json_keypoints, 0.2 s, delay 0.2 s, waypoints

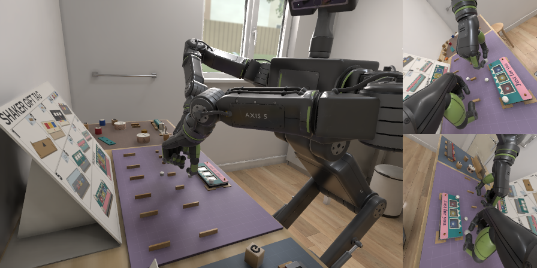R 425 -64 45, 2 -1 -100, 55 84 0, 2, tips 18 34 107, 19 56 108, 7 45 64, -10 43 57, -22 42 52. L 488 48 59, 0 0 -100, -25 97 0, 9, tips 18 -30 106, 18 -64 108, 7 -43 74, -10 -40 66, -21 -39 60. Base. Camera 683 567 345, -40 -86 -31, -91 40 5
{"right": {"points": [422.6, -62.7, 164.8, 418.8, -72.7, 44.8, 430.7, -54.7, 44.8], "thumb": [17.8, 34.0, 106.7], "index": [18.5, 56.1, 108.3], "middle": [6.8, 44.9, 63.6], "ring": [-10.1, 42.7, 56.7], "little": [-22.1, 41.5, 51.7]}, "left": {"points": [487.9, 47.9, 178.9, 484.5, 62.2, 58.9, 491.6, 34.4, 58.8], "thumb": [18.0, -29.9, 106.3], "index": [17.7, -63.6, 107.8], "middle": [6.5, -43.5, 74.3], "ring": [-10.1, -40.3, 65.9], "little": [-21.3, -38.7, 59.9]}, "base": [0.0, 0.0, 0.000]}

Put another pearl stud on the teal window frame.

{"right": {"points": [413.8, -58.2, 154.8, 409.5, -67.2, 34.8, 419.7, -49.9, 34.8], "thumb": [17.7, 37.0, 104.7], "index": [18.5, 53.1, 106.3], "middle": [6.8, 44.1, 64.9], "ring": [-10.1, 41.9, 58.2], "little": [-21.8, 41.5, 51.6]}, "left": {"points": [488.1, 47.7, 178.7, 484.7, 61.9, 58.8, 491.7, 34.4, 58.7], "thumb": [18.1, -30.2, 107.2], "index": [17.6, -63.6, 107.8], "middle": [6.5, -43.7, 73.8], "ring": [-10.2, -40.6, 64.0], "little": [-21.8, -39.6, 59.1]}, "base": [-0.1, 0.2, 0.000]}
